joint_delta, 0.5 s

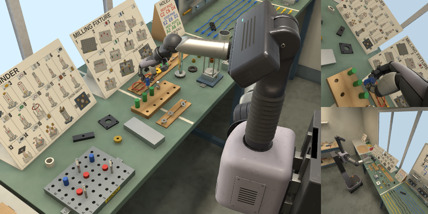R joints 147 85 34 93 -91 -54 8, 502 -426 974, 0 -1 -100, 100 -1 0, 9, tips 12 28 104, 20 50 105, 6 50 105, -8 37 47. Torso joints 754. Base. Camera 54 645 1819, 26 -72 -65, -94 -34 -1

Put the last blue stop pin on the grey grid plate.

R426305513660397560880491t501518493i499492497m499489495r500500500 B500500500
